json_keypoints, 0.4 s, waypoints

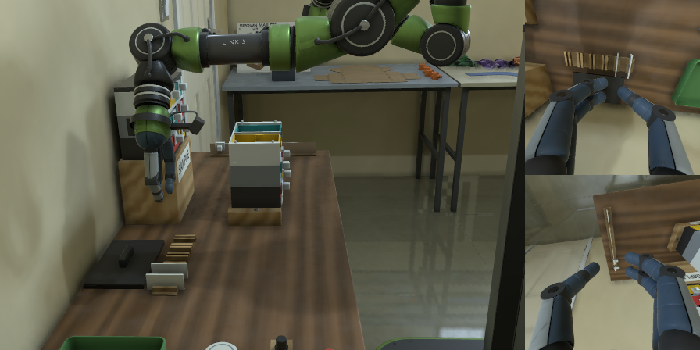R 406 -426 297, 24 0 -97, 3 100 1, 35, tips 0 -27 146, 12 25 147, -12 25 147. L 678 288 181, 0 -7 -100, 0 100 -7, 15, tips 0 16 145, 12 -15 146, -12 -16 147. Base. Camera 440 1188 542, 6 -94 -35, -100 -6 -3
{"right": {"points": [376.4, -426.0, 413.1, 405.0, -453.4, 296.6, 406.5, -398.2, 297.0], "thumb": [0.0, -26.9, 145.5], "index": [11.5, 25.4, 146.7], "middle": [-11.5, 25.5, 146.5]}, "left": {"points": [678.0, 296.3, 301.0, 677.8, 305.0, 180.1, 677.9, 270.4, 182.6], "thumb": [0.0, 16.2, 145.4], "index": [11.5, -15.2, 146.3], "middle": [-11.5, -16.0, 146.7]}, "base": [0.0, 0.0, 0.000]}

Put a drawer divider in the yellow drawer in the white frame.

{"right": {"points": [376.3, -426.2, 306.7, 405.0, -453.7, 190.1, 406.4, -398.3, 190.6], "thumb": [0.0, -27.2, 145.6], "index": [11.5, 25.6, 146.3], "middle": [-11.5, 25.8, 146.6]}, "left": {"points": [678.1, 296.0, 194.4, 677.9, 305.1, 73.5, 678.0, 269.7, 76.0], "thumb": [0.0, 15.8, 145.6], "index": [11.5, -15.1, 146.4], "middle": [-11.5, -16.7, 146.7]}, "base": [0.0, -0.1, 0.000]}
